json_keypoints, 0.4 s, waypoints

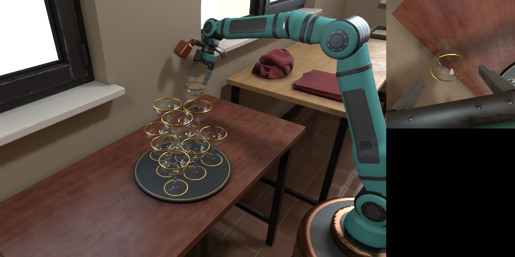R 881 138 907, 7 37 -93, -98 20 0, 110. Camera -98 1020 1428, 65 -56 -52, -66 -75 -1
{"arm": {"points": [871.8, 93.8, 1018.5, 944.3, 125.3, 907.2, 817.0, 151.4, 907.6]}}

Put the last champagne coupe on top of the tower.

{"arm": {"points": [875.9, 116.5, 962.9, 948.3, 148.0, 851.7, 821.0, 174.2, 852.1]}}
